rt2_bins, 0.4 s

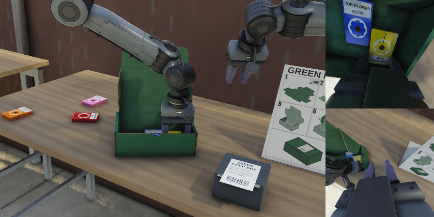R 274 22 246, 45 24 -86, 47 -88 0, 32. L 212 171 34, 0 1 -100, 45 -89 -1, 57. Base. Camera -655 -110 525, 86 33 -39, 37 -93 5

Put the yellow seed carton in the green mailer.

0 128 128 128 128 128 128 169 128 128 116 127 127 128 79 128 128 128
